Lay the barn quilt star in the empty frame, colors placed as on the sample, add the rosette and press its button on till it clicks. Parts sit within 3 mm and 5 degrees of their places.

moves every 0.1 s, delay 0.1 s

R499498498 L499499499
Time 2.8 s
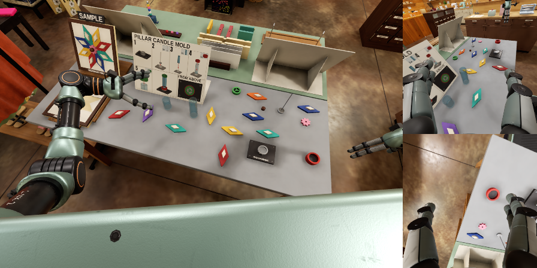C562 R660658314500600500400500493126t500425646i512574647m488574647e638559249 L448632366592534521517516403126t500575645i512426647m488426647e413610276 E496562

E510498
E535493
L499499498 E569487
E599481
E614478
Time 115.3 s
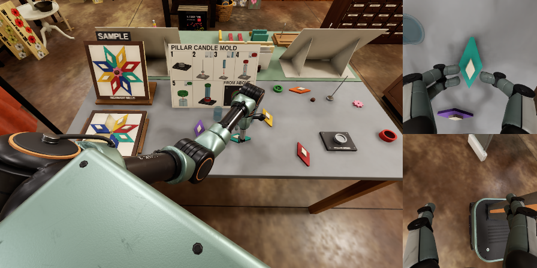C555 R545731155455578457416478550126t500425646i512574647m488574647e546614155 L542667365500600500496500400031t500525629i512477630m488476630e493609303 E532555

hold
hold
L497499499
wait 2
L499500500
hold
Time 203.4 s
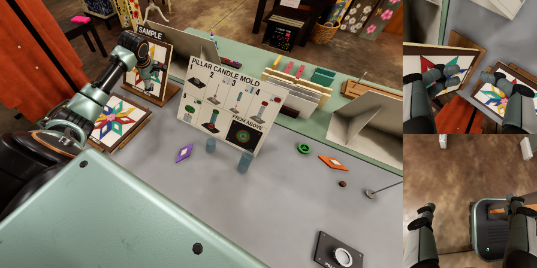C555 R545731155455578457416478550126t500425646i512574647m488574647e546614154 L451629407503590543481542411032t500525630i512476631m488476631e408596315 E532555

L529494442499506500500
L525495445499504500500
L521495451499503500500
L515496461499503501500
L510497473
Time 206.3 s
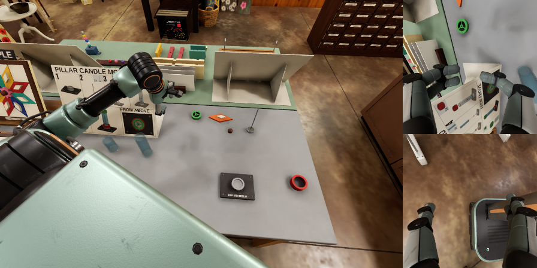C555 R544731155454578457416478550126t500425646i512574647m488574647e545614155 L465626375505591542472542413032t500525630i512476631m488476631e398595308 E532555

B501492488
hold
hold
hold
hold
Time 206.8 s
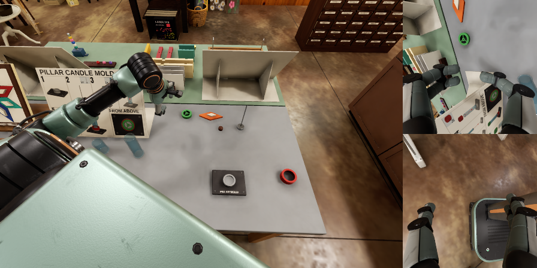C555 R546730155455578457416479550126t500425646i512574647m488574647e547614154 L466627375506591542473542413032t500525630i512476631m488476631e400595307 E532555

hold
hold
hold
hold
L503501500
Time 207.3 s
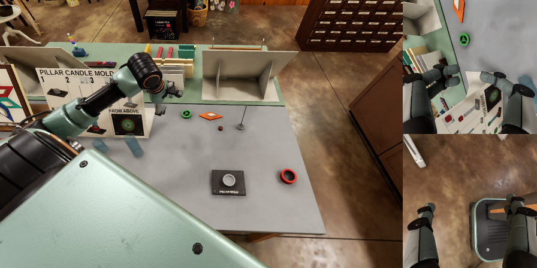C555 R545731155455578457416478550126t500425646i512574647m488574647e547614155 L466626375505591542472542413032t500525630i512476631m488476631e399594308 E532555

L508502500500501500500
L516504500500502501500
L523507501501503501500
L533511501501504501500
L542514502500506500500
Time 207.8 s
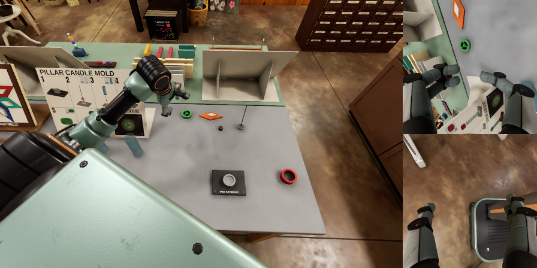C555 R545731155455578457416478550126t500425646i512574647m488574647e547614155 L475630376507590542469542415032t500525630i512476631m488476631e417612305 E532555

L553518502500509498500
L558520503501512497500
L562522503500513497500
L560521503497512499500
L553522503491511503500
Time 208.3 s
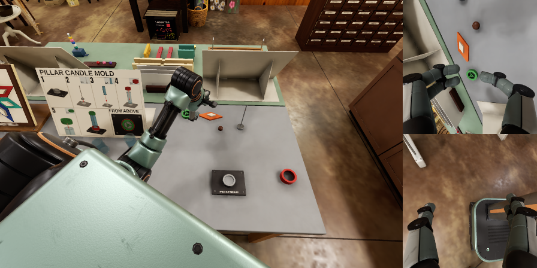C555 R545731155455578457416478550126t500425646i512574647m488574647e546614155 L505640377518591538454541421032t500525630i512476631m488476631e455624298 E532555

L546524504486510508500
L534527504483508510500
L524530502483507510500
L514532501485506509500
L507533501487505508500
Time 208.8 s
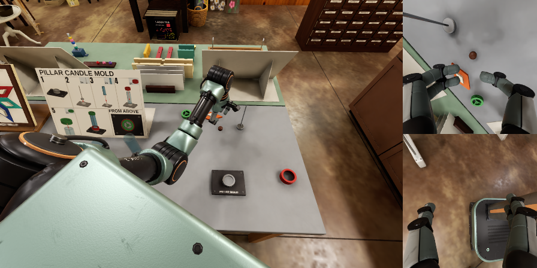C555 R545731155455578457416478550126t500425646i512574647m488574647e546614154 L521656378506599509438511422032t500525630i512476631m488476631e477615307 E532555

L503533500491504506500
L501531499495503503500
L500522499
L499510500
hold
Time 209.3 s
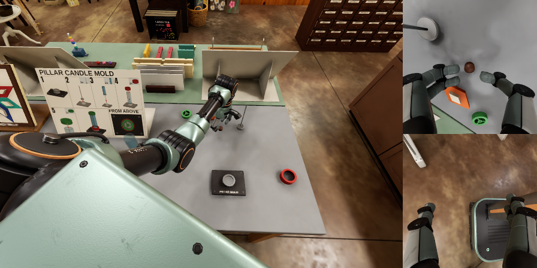C555 R545731155455578457416478550126t500425646i512574647m488574647e546614154 L522669378500600500434500425032t500525630i512476631m488476631e480610311 E532555

hold
hold
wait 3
L498499499
hold
hold
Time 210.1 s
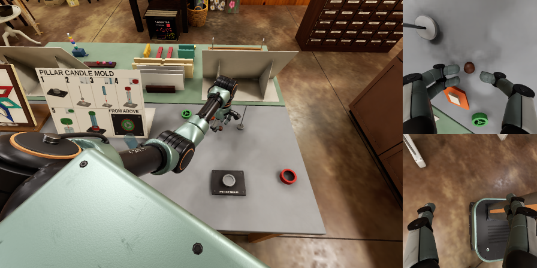C555 R545731155455578457416478550126t500425646i512574647m488574647e546614155 L522669378500600500434500424032t500525630i512476631m488476631e480611311 E532555

L500499500
hold
L500501499
L500507499
L500511499
L500512499
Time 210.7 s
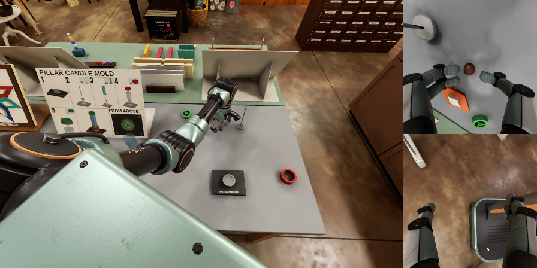C555 R545731155455578457416478550126t500425646i512574647m488574647e546614155 L522672378500600500434500424032t500525630i512476631m488476631e480611311 E532555

L500511499
L499509499
L499504500
hold
hold
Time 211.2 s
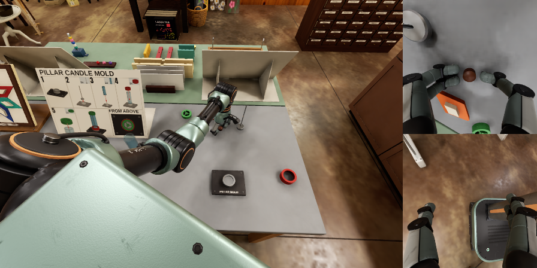C555 R545731155455578457416478550126t500425646i512574647m488574647e546614155 L522676378500600500434500424032t500525630i512476631m488476631e480610311 E532555

L499499499
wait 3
Lt500494500i500506500m500505500
hold
Lm500505500
Lt500497500i500506500m500505500
Li500506500m500505500
Lt500498500i500506500m500505500
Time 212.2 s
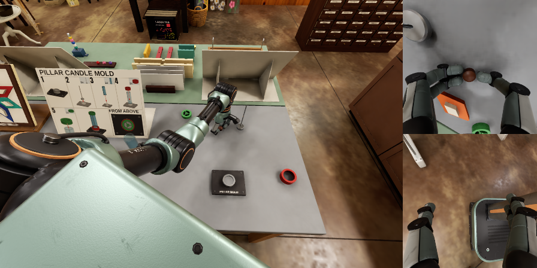C555 R545731155455578457416478550126t500425646i512574647m488574647e546614155 L522676378500600500434500424020t500519630i512483631m488482631e480610311 E532555

Lt500497500i500506500m500505500
Lt500501500i500506500m500505500
Lt500499499i500502499m500501499
Lt500495496i500503497m500503497
Lt500490494i500505495m500505496
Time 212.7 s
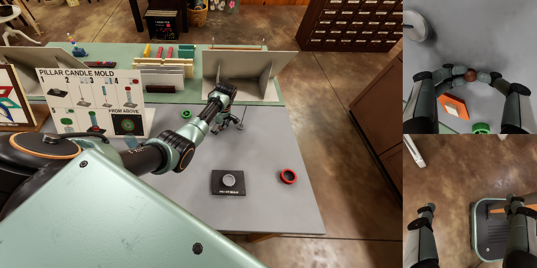C555 R545731155455578457416478550126t500425646i512574647m488574647e546614155 L522675378500600500434500424014t500519630i512488631m488487630e480610311 E532555

Lt500490494i500507495m500506496
L499498499t500490496i500507497m500508497
L499495499
L499491500t500491496
L499485500t500492496i500508496m500509496
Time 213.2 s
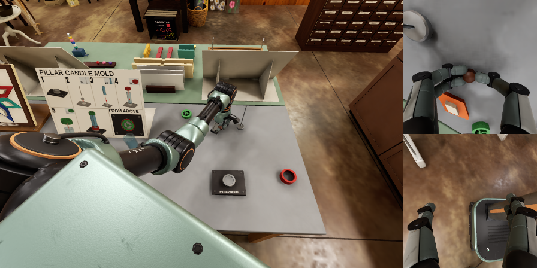C555 R545731155455578457416478550126t500425646i512574647m488574647e546614155 L522674378500600500434500424012t500516629i512488631m488486631e480611311 E532555

L499477500501500500500
L499469499503499499500
L497463498506498496500
L494460498510497493500
L490462497514496491500
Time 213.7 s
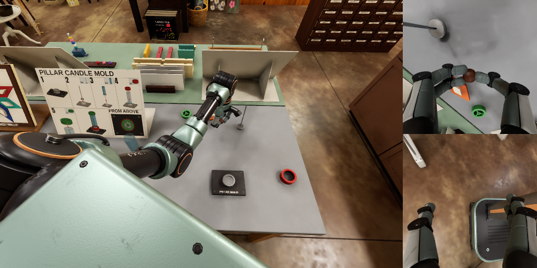C555 R545731155455578457416478550126t500425646i512574647m488574647e546614154 L521658378506599509437510423012t500516629i512488631m488486631e477615307 E532555

L487462497516495489500
L480461497517494489500
L469461497517493490500
L457465496514493493500
L444472496508492498500
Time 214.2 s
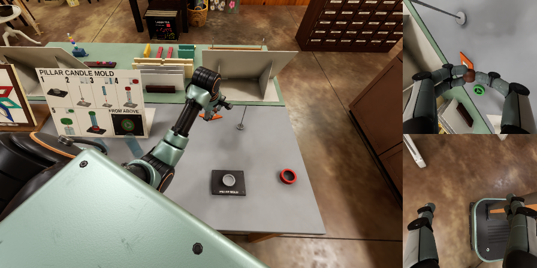C555 R545731155455578457416478550126t500425646i512574647m488574647e546614155 L509639378519590538449542425012t500516629i512488631m488486631e459624298 E532555

L439479496502491502500
L436482496500490505500
L439484497500491505500
L444486497500492504500
L453488497500494502500t500492496m500509494
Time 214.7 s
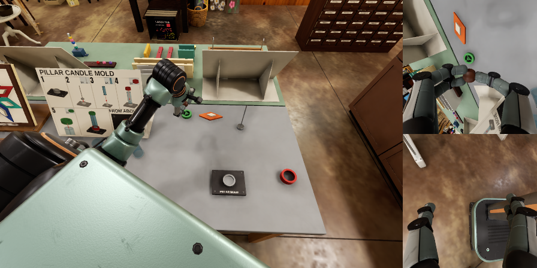C555 R545731155455578457416478550126t500425646i512574647m488574647e546614155 L479630376508590543459542419012t500516629i512488631m488486631e422615304 E532555

L463490498500496501500
L475493498499498500500
L485495499
L492496499
hold
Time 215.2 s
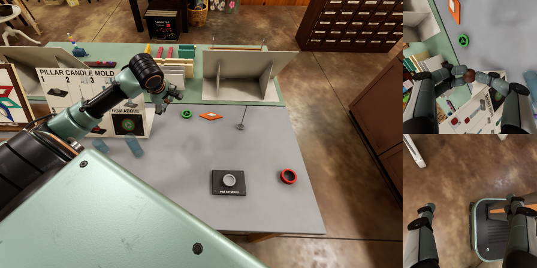C555 R545731155455578457416478550126t500425646i512574647m488574647e547614155 L466627375506590542462541417012t500516629i512488631m488486631e400595308 E532555

hold
hold
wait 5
B500502502
B499508511
L500500500 B497518525
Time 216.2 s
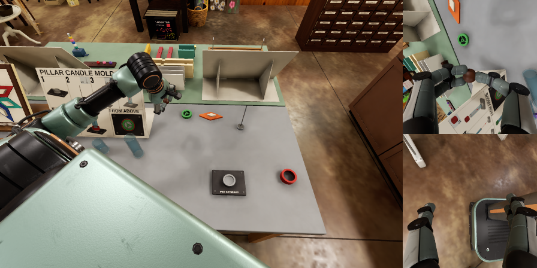C555 R545731155455578457416478550126t500425646i512574647m488574647e546614156 L466626375505590542462541417012t500516629i512488631m488486631e397594308 E532555

B494529540
B492540554
B490547564
B489551571
B488555577
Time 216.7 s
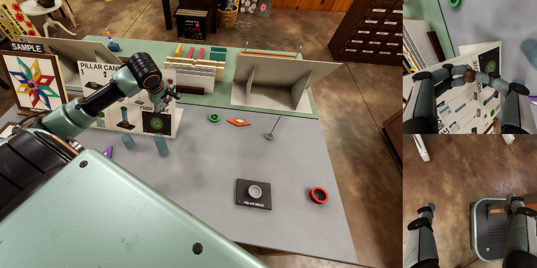C555 R545731155455578457416478550126t500425646i512574647m488574647e545614157 L466627375505591542462541417012t500516629i512488631m488486631e394594306 E532555

B488554576
B488553574
B490547567
B491542559
Lt500493497i500508495m500510494 B493533546
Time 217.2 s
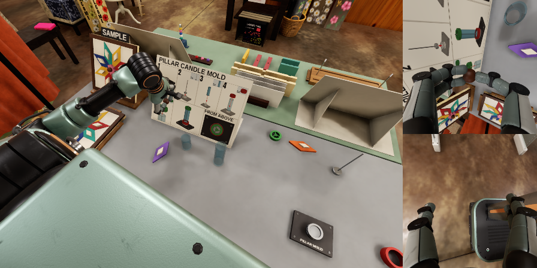C555 R546730155455578457416479550126t500425646i512574647m488574647e547614156 L466627375506591542462541417012t500516629i512488631m488486631e397594306 E532555

B496523533
B499511517
L504498498
hold
hold
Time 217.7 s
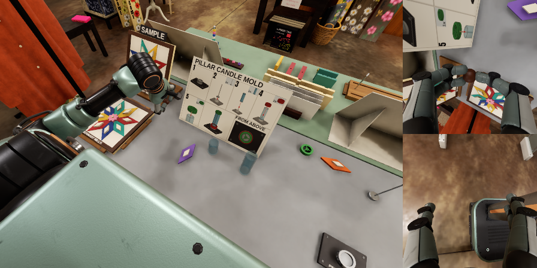C555 R546731155455578457416479550126t500425646i512574647m488574647e547614154 L467627375506590542462541417012t500517629i512488631m488486630e400595307 E532555

hold
hold
hold
hold
hold
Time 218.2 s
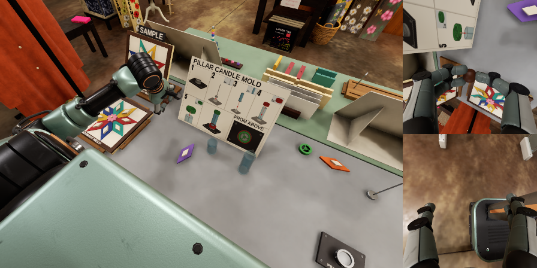C555 R546731155455578457416479550126t500425646i512574647m488574647e547614155 L466627375506591542462541417012t500517629i512488630m488486630e400594308 E532555

L498500506
L494501515500499500500
L488504528
L485506538500498499500
L480507548500497499500
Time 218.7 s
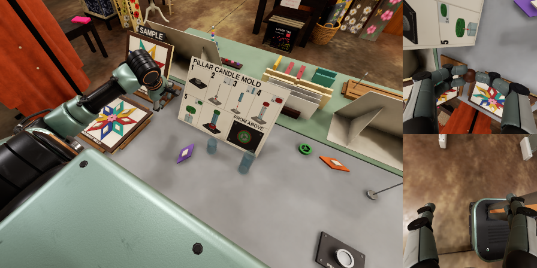C555 R545731155455578457416478550126t500425646i512574647m488574647e547614155 L462628383505591542463541416012t500517629i512488630m488486630e401595310 E532555

L475508555500496500500
L471509556500496500500
L468510553500495501500
L460511546500493502500
L454513537499492502500
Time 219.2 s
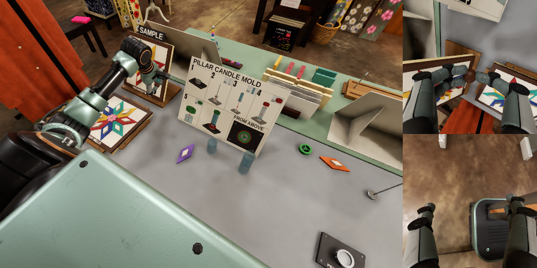C555 R545731155455578457416478550126t500425646i512574647m488574647e546614154 L448633411503591541470539413012t500517629i512488630m488486630e413597318 E532555

L446513520499491502500
L440513503498491501500
L440512484497492501500
L442511472495493501500
L449509464492494500500
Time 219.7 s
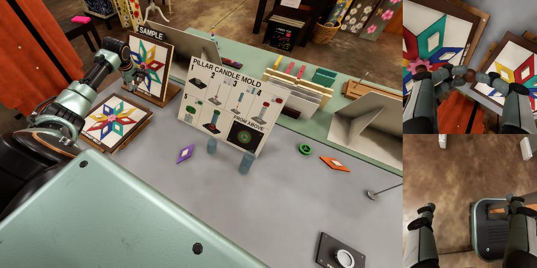C555 R545731155455578457416478550126t500425646i512574647m488574647e547614154 L419641414495593536482534408012t500517629i512488630m488486630e400587315 E532555

L453508460488494499500
L459508462488495498500
L465509466489496497500
L470518471489496496500
L475531476488496495500
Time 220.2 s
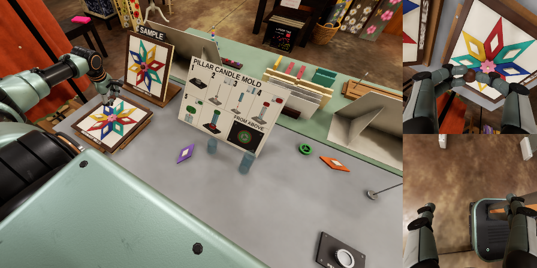C555 R545731155455578457416478550126t500425646i512574647m488574647e547614155 L397646396495598518491517402012t500517629i512488630m488486630e387566311 E532555

L485539483489496495500
L495537492493497497500
L500528497
L502515498
L501504499
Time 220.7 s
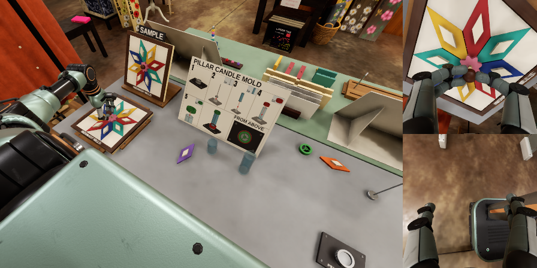C555 R545730155455578457416479550126t500425646i512574647m488574647e547614154 L392664390501600505497505400012t500517629i512488630m488486630e395584310 E532555

hold
hold
hold
hold
L501499499
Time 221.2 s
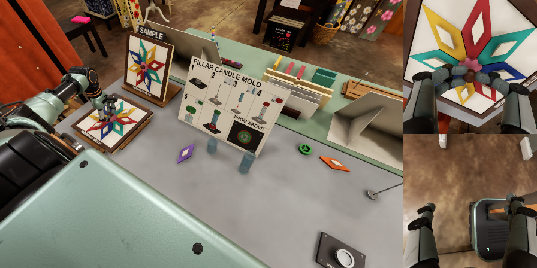C555 R546731155455578457416479550126t500425646i512574647m488574647e547614154 L392664390500600505497505400012t500517629i512488630m488486630e395585310 E532555

hold
hold
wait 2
L501501500
L502502500
L502503500
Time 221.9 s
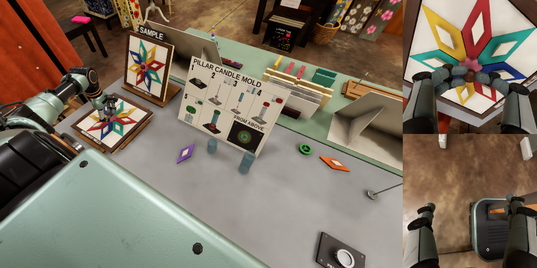C555 R545731155455578457416478550126t500425646i512574647m488574647e547614155 L392665390500600505497505400012t500517629i512488630m488486630e396586311 E532555

L501503499
L501504499
L500504499
L500504499
L501505499
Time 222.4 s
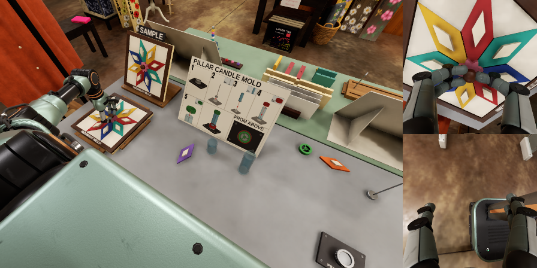C555 R545731155455578457416478550126t500425646i512574647m488574647e547614155 L392667390500600505497505400012t500517629i512489630m488486630e397587311 E532555

L501505499500499500500
L501503499
L501504498
hold
L501504499
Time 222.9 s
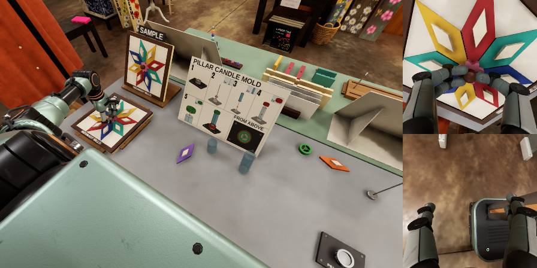C555 R545731155455578457416478550126t500425646i512574647m488574647e547614155 L392668391500600506497506400012t500517629i512489630m488487630e397588311 E532555

hold
hold
hold
L501501498
L501500498
L501499498
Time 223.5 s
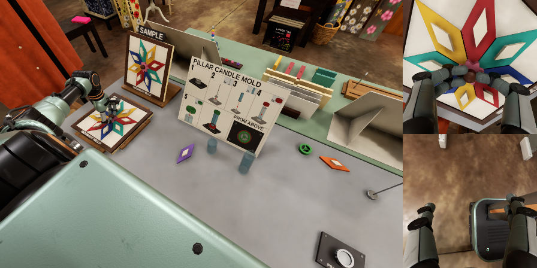C555 R545731155455578457416478550126t500425646i512574647m488574647e547614155 L392668390500600505498505400012t500517629i512489630m488487630e397588311 E532555

L502498498
hold
hold
hold
L501499499t500496499i500504498m500505497
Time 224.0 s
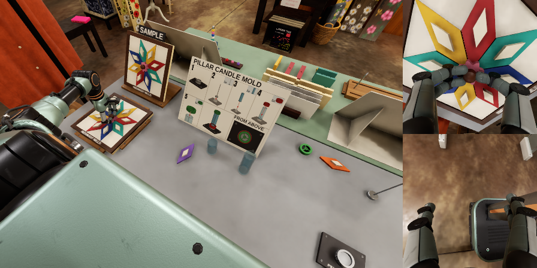C555 R546730155455578457416479550126t500425646i512574647m488574647e547614154 L392668390500600505498505400012t500517629i512489630m488487630e397588311 E532555

Lt500500499i500501500m500501500
Lt500501500i500499500m500499500
L501499499t500503500i500497500m500497500
L501497499t500504500i500496500m500496500
L501495499t500508500i500489500m500491500
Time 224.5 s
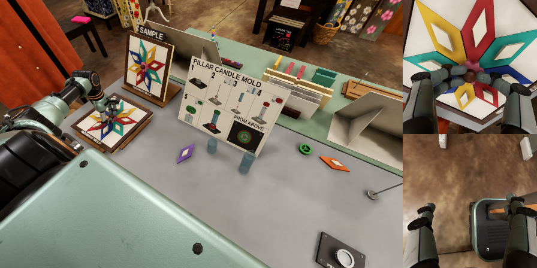C555 R545731155455578457416479550126t500425646i512574647m488574647e547614155 L392668390500600505498505400018t500520629i512486630m488484630e397588311 E532555

L501492499t500508501i500488500m500490500
L501489499t500504500i500491500m500493500
L500482500
L500477499
L500470499501500501500
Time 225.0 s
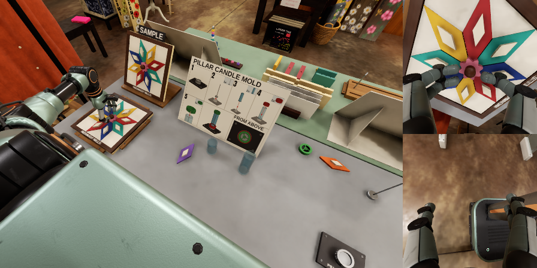C555 R545731155455578457416479550126t500425646i512574647m488574647e547614155 L392661390500600505498505400034t500526629i512475631m488475631e393582310 E532555

L500465499502500502500
L501459499500500501500
L502460499497500500500
L502464500495500499500
L501472499495500498500
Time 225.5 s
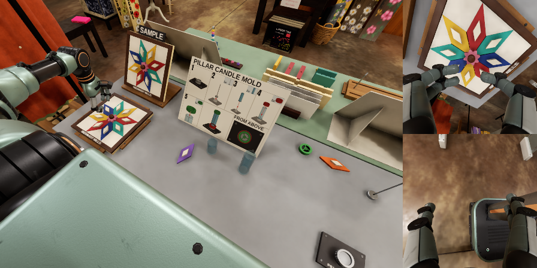C555 R545731155455578457416478550126t500425646i512574647m488574647e547614155 L392643390498600503497503400034t500526629i512475631m488475631e388564312 E532555

L500481499496500498500
L500488499
hold
hold
hold
